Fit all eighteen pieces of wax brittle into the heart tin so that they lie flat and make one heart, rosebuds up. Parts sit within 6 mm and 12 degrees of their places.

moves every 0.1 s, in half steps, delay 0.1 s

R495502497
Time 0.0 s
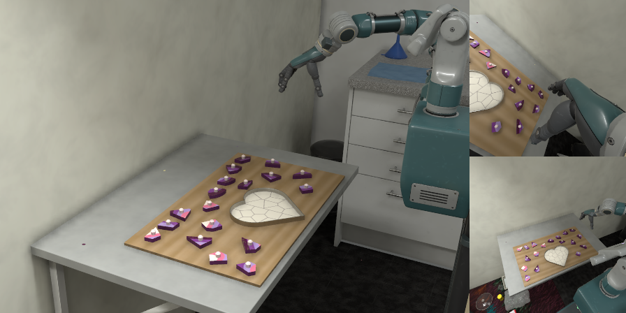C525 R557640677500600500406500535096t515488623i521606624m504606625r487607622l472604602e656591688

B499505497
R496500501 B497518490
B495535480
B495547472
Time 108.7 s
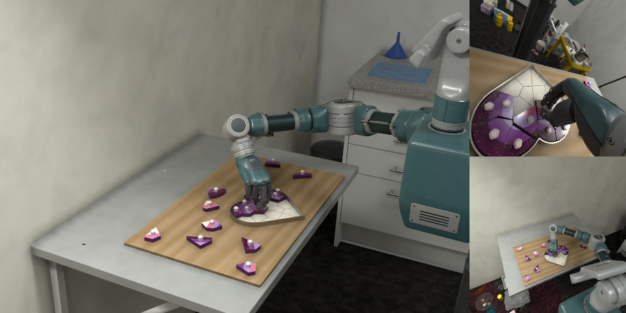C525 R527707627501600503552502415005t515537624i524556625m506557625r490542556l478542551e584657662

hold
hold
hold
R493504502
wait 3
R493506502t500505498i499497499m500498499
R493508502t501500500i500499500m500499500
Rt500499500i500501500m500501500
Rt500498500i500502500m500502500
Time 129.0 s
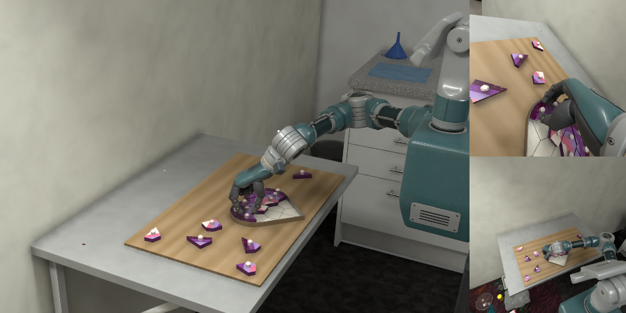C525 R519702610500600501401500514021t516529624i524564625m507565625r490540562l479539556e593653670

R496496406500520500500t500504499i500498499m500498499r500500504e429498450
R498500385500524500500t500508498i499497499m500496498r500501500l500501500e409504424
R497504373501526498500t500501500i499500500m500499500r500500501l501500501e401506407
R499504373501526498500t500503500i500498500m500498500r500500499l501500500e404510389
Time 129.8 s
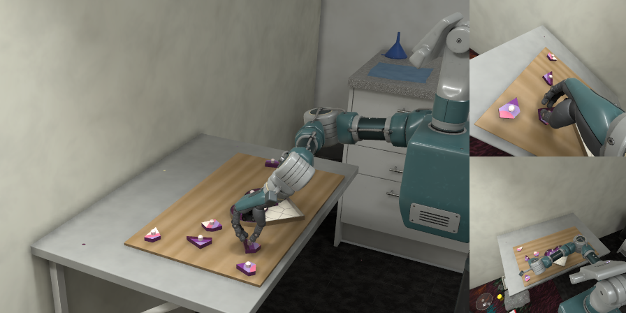C525 R519701565499600501411499545011t515535624i523561625m506560625r490540564l479539558e561658632

R498522439500512500500m500501500r500500501
R497518464500506500500
R498512485
R497508495501502498500
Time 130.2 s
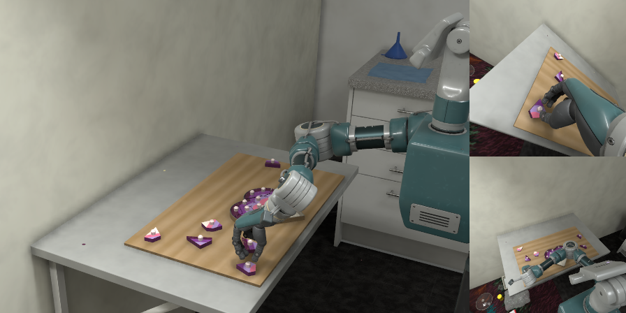C525 R519704554499600501414499551015t515532625i523561626m506561626r490540566l478539559e558660623

hold
hold
hold
R496512499
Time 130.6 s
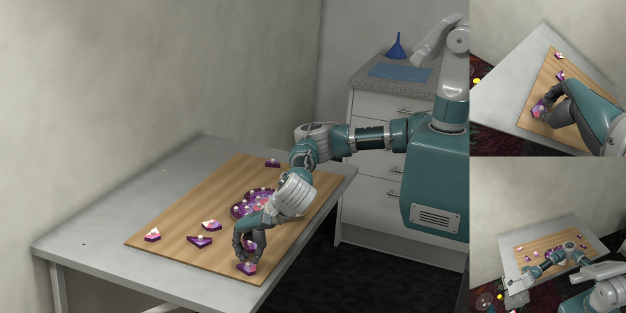C525 R520704554500600501415499552015t515532625i523561626m506562625r490540566l478539560e558661622

R496522499498502499500
R496526499
R496522499
R496516499
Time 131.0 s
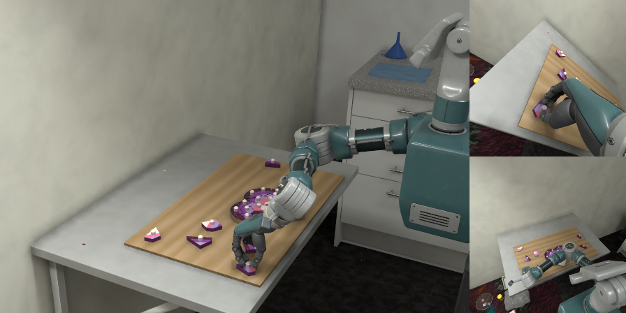C525 R519708554500600500415500553015t515532625i523561626m506562625r490540566l478539560e558663622

Rt500504500i500496500m500497500
R496510499t500506500i500494500m500495500
Rt500506500m500495500
Rt500507500i500497500m500499500
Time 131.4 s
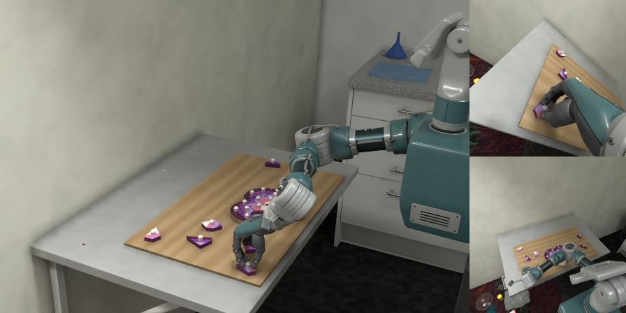C525 R519708554499600500415499553008t515535625i524557626m506558626r490540566l478539560e558663622

Rt500503499i500497499m500498499
Rt501507497i499495498m500496498r500500499l501500499
Rt501509496i499494497m499494497r500500497l501500497
Ri499495498
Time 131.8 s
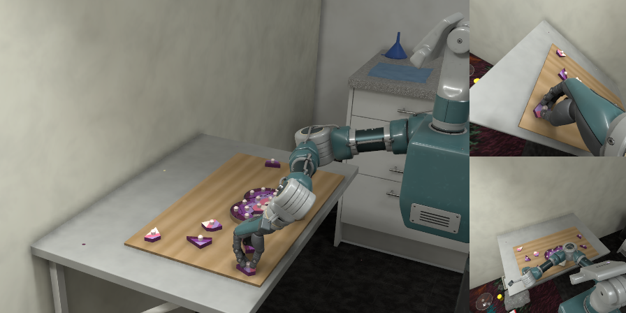C525 R519708554500600500415500553006t515536625i524556626m507558625r490540565l479539559e558663622

R498508499r500500497l501500497
R498506499r500500497l501500498
R498504499e494488490
R498496499r500500497l500500498
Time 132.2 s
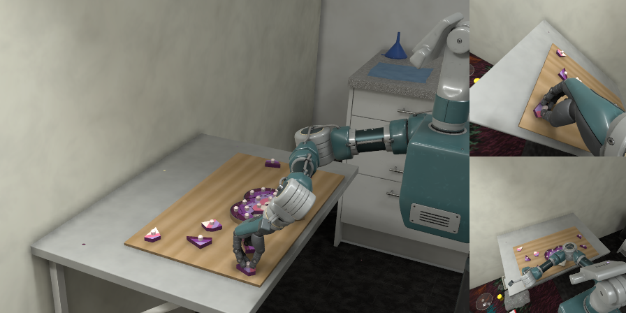C525 R519708554500600500415500553005t515537624i524556625m506557625r490540561l479539555e558663622

R498486499
R497472503500496500500r500501497l500500498
R497464510500490500500
R500468529500478500500r500501498l500501498
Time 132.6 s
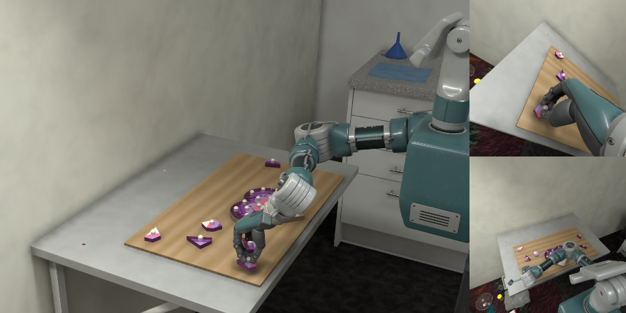C525 R519703555500600500414499550005t515537624i524556625m506557625r490541558l479539553e558659624

R502476548500464500500
R505488572500448500500
R508496585500436500500r499501499l500501499e562466622
R510502594501430498500
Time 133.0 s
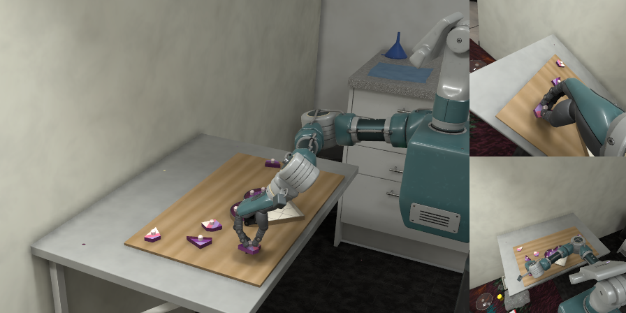C525 R521699568499600501402499519005t515537624i524556625m506557625r490541557l479540552e567655644

R510502594501428498500
R508504591499428498500r500502499l500501500
R508504591498428499500
R508504591500428500500
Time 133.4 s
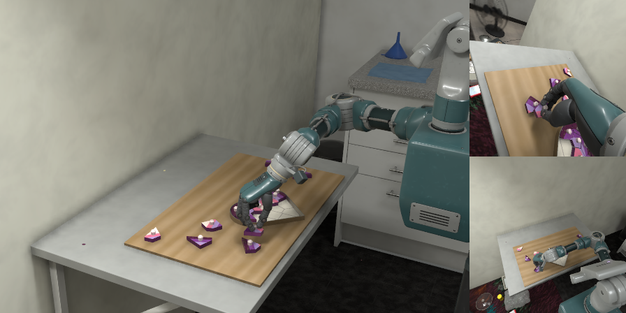C525 R524699587500600501405500470005t515537624i524556625m506557625r490543556l478542551e587651666

R508504593500428500500e595454563
R505502590500430500500e579456546
R504502586500434500500
R504506576500440500500
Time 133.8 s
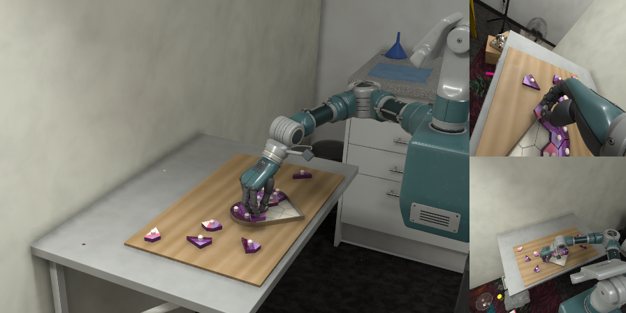C525 R526699603500600501426500433005t515537624i524556625m506557625r490543556l478542551e599646674

R505510568500446500500
R503518551501460498500
R500528531501476498500
R498526514500488500500
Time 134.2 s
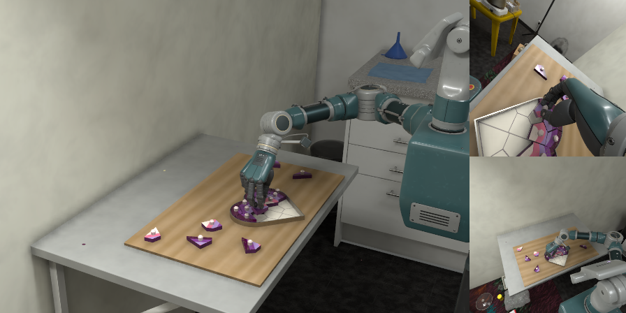C525 R528702616500600501453501412005t515537624i524556625m506557625r490543556l478542551e604650676

hold
R495506503
hold
hold
hold
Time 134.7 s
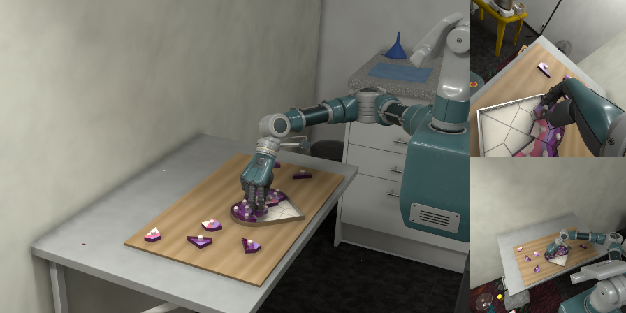C525 R528703617500600500455500411005t515537624i524556625m506557625r490543556l478542551e604651676

R496504501501500498500
R496504501501500496500
R495508503499500496500t500509498i498494499m501496499
R495512503
R496514501
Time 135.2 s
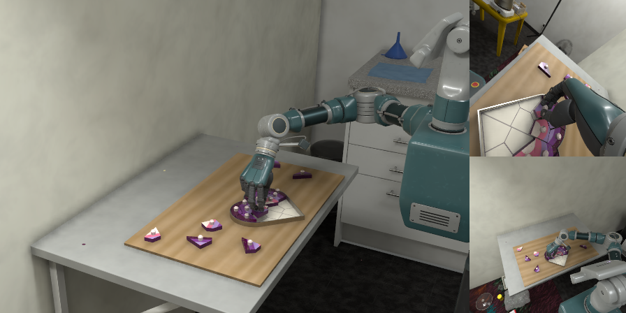C525 R528704617502600500455501411005t515536624i524556626m506558625r490543556l478542551e604651675

R494514500
R493514502
R493514502
R494512500
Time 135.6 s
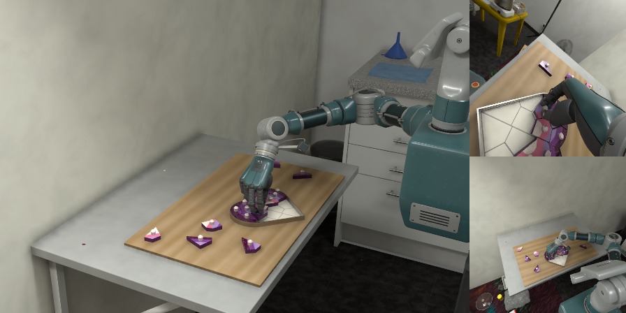C525 R528706617502600500455501411005t514536625i523555626m507558626r490543556l478542551e603652675

R494508500
hold
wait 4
R493502502t502510497i499495498
hold
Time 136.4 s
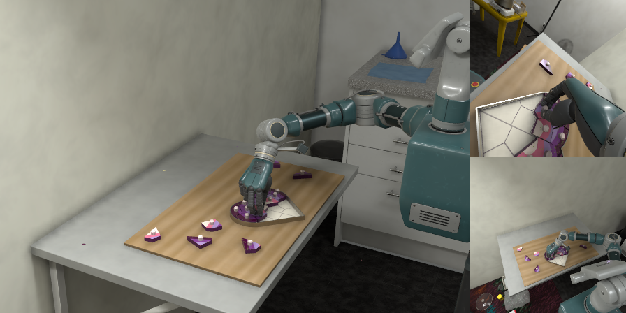C525 R528707617502600500455501411005t514536625i523555626m507558626r490543556l478542551e603653675

hold
hold
R496506501t501506498i499497499m500497499
R496508501t500501500i500499500m500499500
R496508501t500499500i500501500m500501500
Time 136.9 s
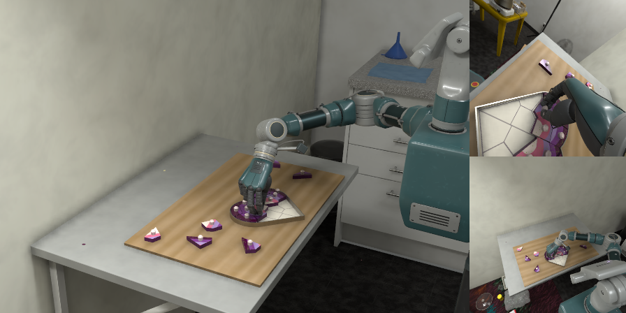C525 R527707617502600500455501411006t514536625i523556626m507558626r490543556l478542551e603653675

Rt500499500i500502500m500502500
R496506501t500498500i500502500m500503500
R496504501501500498500t500497500i500503500m500503500
R496496501t500493500i500508500m500507500r500499502l500499501
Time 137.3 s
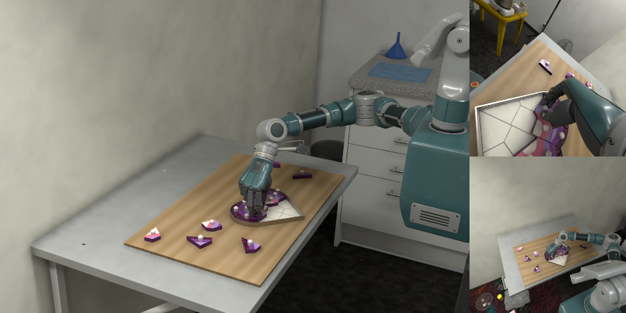C525 R527707617502600500455501411010t514534625i524558626m507560626r490543556l478542551e603653675

R494486500t501493499i500509499r500498505l501498505
R490476497500504500500t501496500i500505500m500503500r500499504l500499503e518472511
R483474495500510500500t501500500i500501500m500499500r500497504l501498504e514468510
R464480486500520500500t500501500i500499500r500498504l501498503
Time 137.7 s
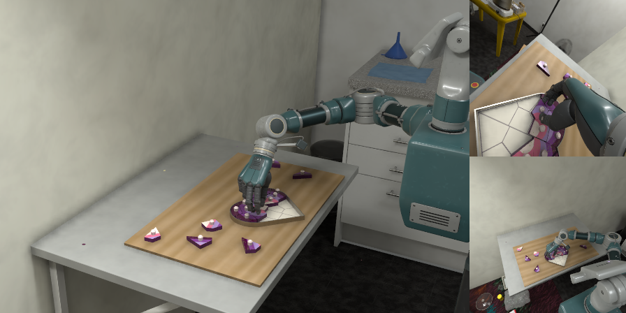C525 R526703617502600500452501412022t515528625i524566626m507565626r490541561l478540555e602650675

R442488478502534501500t500504500i500496500m500497500r500499506l501499505
R417496469502550501500t500504499i500497499m499498499r500500504l500500503
R401500461502560501500t501508498i500496499m499497498r500501500l500501500
R392504456502566501500t500501500i500499500m500499500r500500501l500500501
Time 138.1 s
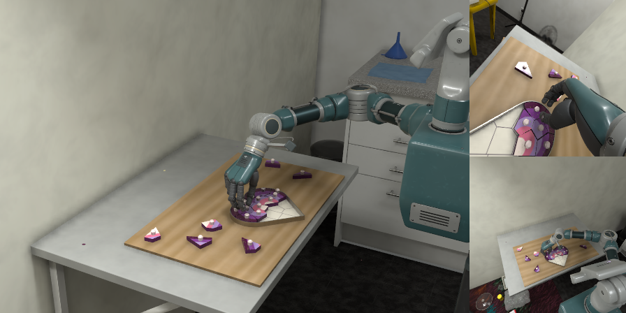C525 R512701611502600500427502432014t515533624i524562625m506562625r490540565l479539559e593647670

R388504455501568502500t500503500i500498500m500498500r500500499l501500500
R387504457501568502500t500505498i499497499m500497499r500500497l501500497e433466449
R389502458501568502500t500499500i500500501m500500501r500500501l500501500
R389504458501568502500i500501501m500501501r500500502l500500501
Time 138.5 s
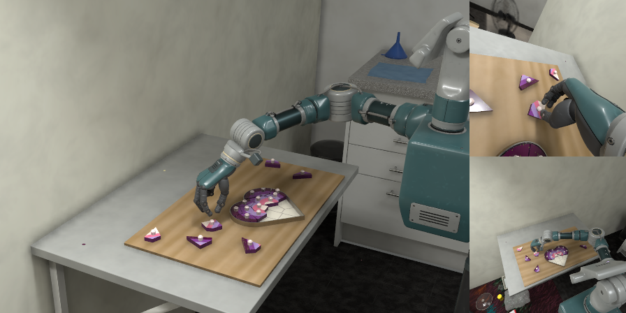C525 R490701602501600500404501472008t516537623i523559625m506560624r490540564l479539557e576644657

R388506455501568502500r500500502
R387506457504568501500
R387506457504566501500
R399510460501560502500
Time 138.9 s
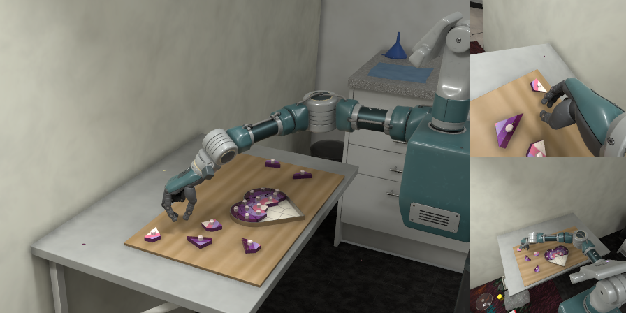C525 R469701593500600501402500519013t515533624i523561626m506561625r490540566l479539559e559645633

R412518466501550502500e461516382
R437522479501534502500e475510415
R460522487502520501500
R476512496
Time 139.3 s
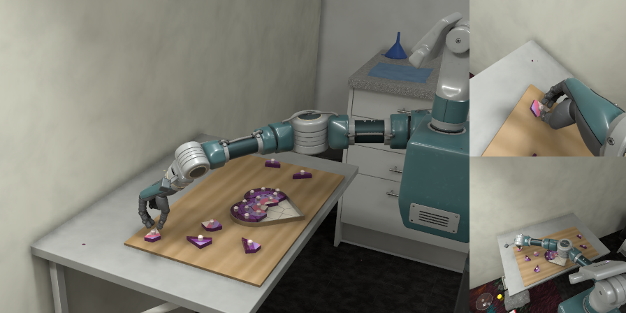C525 R457703588499600501410499543013t515533624i523561626m506561625r490540566l479539559e553649610

R484508498500502500500
hold
hold
hold
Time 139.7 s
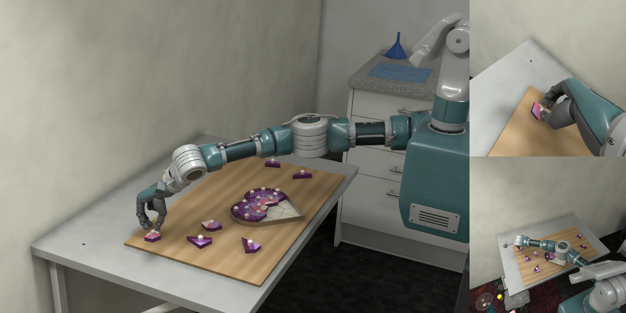C525 R457704588499600501410498544013t515533624i523561626m506561625r490540566l479539559e553650608

hold
R490514497500502500500
R492522498502502501500
R492526498e503504528
R490522499e503510526
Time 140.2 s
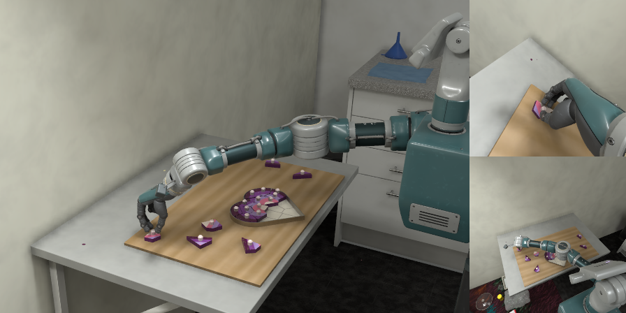C525 R457707588498600502411498545013t515533624i523561626m506561625r490540566l479539559e553652609

R488516499
Rt500501501i500496500m500497500
R488512499t500503501i500494500m500495500
Rt500504501i500494500m500495500
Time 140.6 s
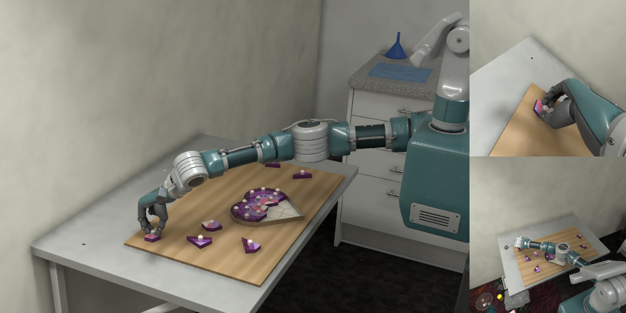C525 R457708588498600502411497545011t515533624i523559626m506560626r490540566l479539559e553653608

Rt500506500i500498500m500499500
Rt500508499i500499499m500500499
Rt500509499
Rt500505498i499494498m500496498
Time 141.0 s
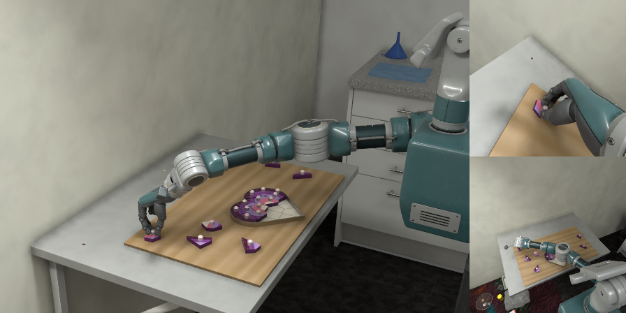C525 R457707588498600502411498545006t515537625i524558626m506560626r490540566l479539559e553653608

R486514498t501508497i499492498m500493498r500501498l500500498
Rt501509496i498491497m500492497r500500497l501500497
R488512499t501510497i499493498r500500497
Rr500500497l501501497
R488510499t501511497i499495499r500500497
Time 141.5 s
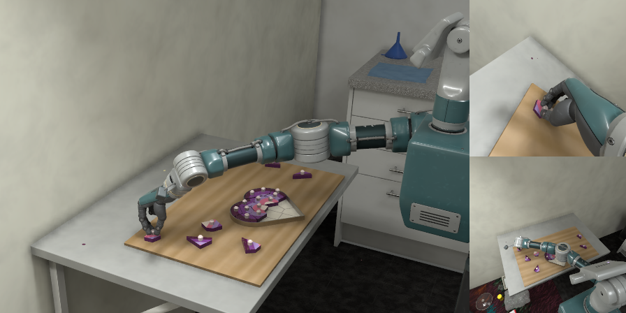C525 R457707588498600502411498545005t515537625i524555626m507558626r490540563l479539557e553653608

R488506497
R488500497i498495498r500500497l500500498
R490490499
R496474501500498500500
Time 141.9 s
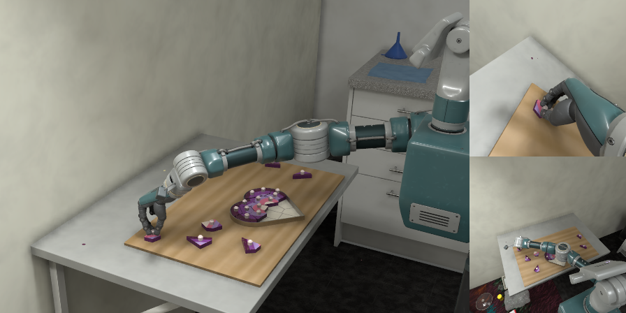C525 R457707588498600502411498545004t515537625i524554626m507558626r491540560l479540554e553653609

R505464505501492498500r499501498l500501498
R524468517501482498500
R548478530501470498500e536472636
R575488543499456498500r500501499l500501499e558478663
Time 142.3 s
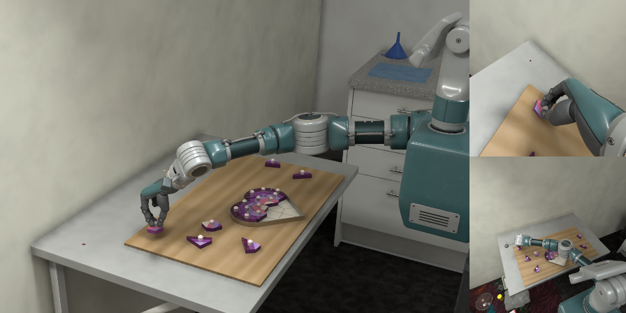C525 R461700590498600502407498537005t515537625i524554626m507558625r490541557l479541552e556650624

R596496551499446498500e579482668
R605500555499442498500e594488658
R608502554499440498500t502511497r500501499e603488640
R606502553499440498500e610488623
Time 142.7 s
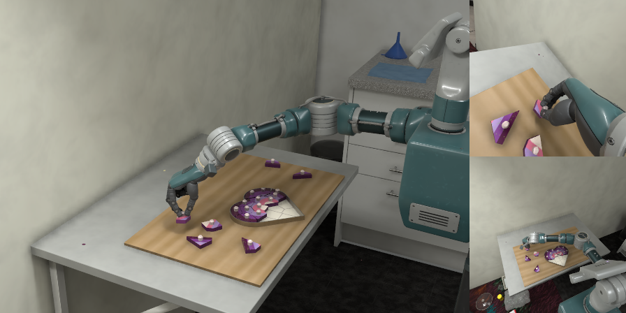C525 R479699599498600502400498507005t515537625i524554626m507558625r490542557l478542551e567649647

R604504553499440496500e614490607
R604506553499440496500e616486593
R604504553499438498500
R603504555499438498500
